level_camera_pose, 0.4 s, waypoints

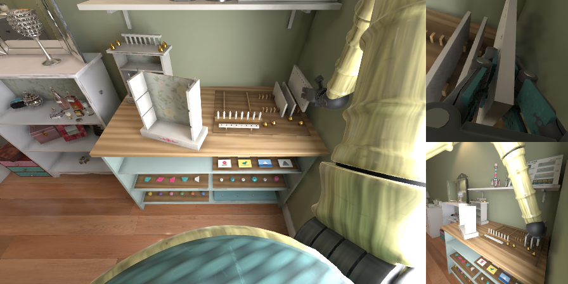R 477 462 782, 4 42 91, 100 0 -4, 12. Base. Camera 614, 0 73 69, 100 0 0
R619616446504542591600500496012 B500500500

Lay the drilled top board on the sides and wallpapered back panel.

R602597461503551586600493500000
